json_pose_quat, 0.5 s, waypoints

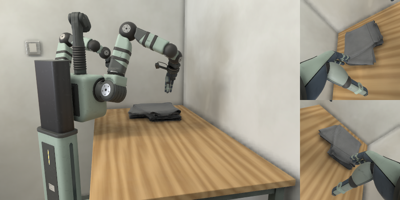R 347 -344 203, -17 4 -99, 81 58 -12, 81, tips 13 -11 103, 18 89 104, 3 90 105, -10 90 102. L 324 -9 220, -23 -12 -97, -96 20 20, 81, tips 12 10 103, 18 -89 104, 3 -90 105, -11 -90 102. Base. Camera -752 -1037 419, 79 58 -20, 59 -81 -1
{"right": {"position": [0.347, -0.344, 0.203], "rotation": [0.083, -0.459, -0.884, 0.022], "gripper": 0.081, "thumb": [0.013, -0.011, 0.103], "index": [0.018, 0.089, 0.104], "middle": [0.003, 0.090, 0.105], "ring": [-0.010, 0.090, 0.102]}, "left": {"position": [0.324, -0.009, 0.220], "rotation": [0.129, 0.632, -0.763, -0.025], "gripper": 0.081, "thumb": [0.012, 0.010, 0.103], "index": [0.018, -0.089, 0.104], "middle": [0.003, -0.090, 0.105], "ring": [-0.011, -0.090, 0.102]}, "base": [0.000, 0.000, 0.000]}

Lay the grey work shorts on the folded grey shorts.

{"done": true}
